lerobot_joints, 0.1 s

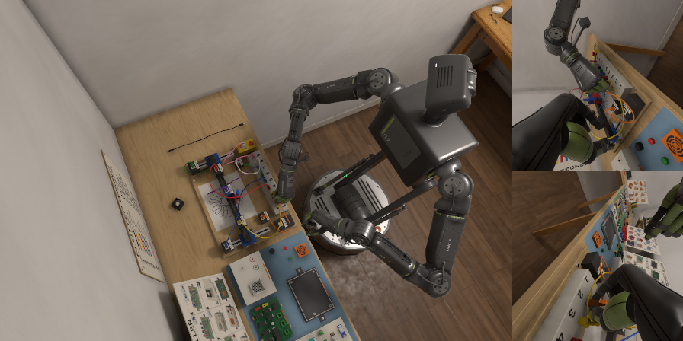R joints 44 33 -53 103 54 -55 -47, 527 -57 66, 56 -1 -83, 3 100 1, 0, tips 13 38 123, 16 59 125, 7 45 62, -10 43 56, -22 42 51. L joints 49 49 -48 120 62 -57 -45, 497 115 165, 67 -1 -75, 1 100 0, 7, tips 15 -31 124, 15 -62 125, 7 -44 75, -10 -40 66, -22 -39 59. Torso joints 457. Base. Camera 823 289 1424, -19 -33 -92, -91 42 3
{"right_j1.pos": 44.2, "right_j2.pos": 33.1, "right_j3.pos": -52.9, "right_j4.pos": 103.1, "right_j5.pos": 53.6, "right_j6.pos": -55.1, "right_j7.pos": -46.5, "right_grip.pos": 0, "right_thumb_x.pos": 12.9, "right_thumb_y.pos": 38.0, "right_thumb_z.pos": 123.3, "right_index_x.pos": 16.1, "right_index_y.pos": 59.2, "right_index_z.pos": 125.1, "right_middle_x.pos": 6.6, "right_middle_y.pos": 44.9, "right_middle_z.pos": 62.5, "right_ring_x.pos": -9.9, "right_ring_y.pos": 43.1, "right_ring_z.pos": 55.9, "right_little_x.pos": -22.0, "right_little_y.pos": 42.2, "right_little_z.pos": 50.7, "left_j1.pos": 49.1, "left_j2.pos": 48.5, "left_j3.pos": -48.4, "left_j4.pos": 119.9, "left_j5.pos": 61.8, "left_j6.pos": -56.5, "left_j7.pos": -45.4, "left_grip.pos": 7, "left_thumb_x.pos": 15.0, "left_thumb_y.pos": -31.1, "left_thumb_z.pos": 124.3, "left_index_x.pos": 15.4, "left_index_y.pos": -62.2, "left_index_z.pos": 125.1, "left_middle_x.pos": 6.7, "left_middle_y.pos": -43.7, "left_middle_z.pos": 74.7, "left_ring_x.pos": -9.9, "left_ring_y.pos": -40.1, "left_ring_z.pos": 65.9, "left_little_x.pos": -21.6, "left_little_y.pos": -39.4, "left_little_z.pos": 59.2, "t1.pos": 456.7, "forward.pos": 0.0, "left.pos": 0.0, "turn_left.pos": 0.0}

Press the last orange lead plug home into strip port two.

{"right_j1.pos": 43.4, "right_j2.pos": 33.3, "right_j3.pos": -52.9, "right_j4.pos": 102.8, "right_j5.pos": 53.4, "right_j6.pos": -54.3, "right_j7.pos": -46.5, "right_grip.pos": 0, "right_thumb_x.pos": 17.0, "right_thumb_y.pos": 53.8, "right_thumb_z.pos": 118.3, "right_index_x.pos": 18.7, "right_index_y.pos": 43.2, "right_index_z.pos": 119.0, "right_middle_x.pos": 6.5, "right_middle_y.pos": 45.0, "right_middle_z.pos": 63.4, "right_ring_x.pos": -10.0, "right_ring_y.pos": 43.3, "right_ring_z.pos": 55.9, "right_little_x.pos": -21.5, "right_little_y.pos": 41.7, "right_little_z.pos": 51.0, "left_j1.pos": 49.1, "left_j2.pos": 48.5, "left_j3.pos": -48.4, "left_j4.pos": 119.8, "left_j5.pos": 61.8, "left_j6.pos": -56.6, "left_j7.pos": -45.4, "left_grip.pos": 7, "left_thumb_x.pos": 15.3, "left_thumb_y.pos": -30.4, "left_thumb_z.pos": 124.2, "left_index_x.pos": 14.9, "left_index_y.pos": -62.7, "left_index_z.pos": 125.1, "left_middle_x.pos": 6.6, "left_middle_y.pos": -43.4, "left_middle_z.pos": 74.1, "left_ring_x.pos": -9.9, "left_ring_y.pos": -40.1, "left_ring_z.pos": 65.8, "left_little_x.pos": -21.3, "left_little_y.pos": -39.4, "left_little_z.pos": 58.6, "t1.pos": 456.6, "forward.pos": 0.1, "left.pos": 0.0, "turn_left.pos": 0.0}
